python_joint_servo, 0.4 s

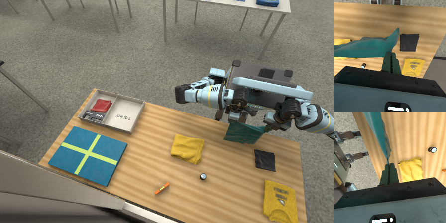R joints 148 33 -71 111 122 -105 -2, 381 -108 295, 2 9 -100, 100 -1 2, 2. L joints 150 29 -73 110 122 -105 -101, 378 88 293, 2 -5 -100, 18 98 -5, 2. Torso joints 314. Base. Camera 939 -294 1136, -51 -18 -84, -31 95 -2
right.servo_j([2.589, 0.572, -1.247, 1.939, 2.136, -1.834, -0.029])
right.gripper.move(0.002)
left.servo_j([2.610, 0.500, -1.277, 1.915, 2.133, -1.829, -1.762])
left.gripper.move(0.002)
torso.move(0.314)
base.move(0.000, 0.000, 0.000)

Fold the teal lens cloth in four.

right.servo_j([2.576, 0.619, -1.256, 2.082, 2.173, -1.790, 0.040])
right.gripper.move(0.000)
left.servo_j([2.614, 0.500, -1.304, 2.038, 2.171, -1.746, -1.601])
left.gripper.move(0.001)
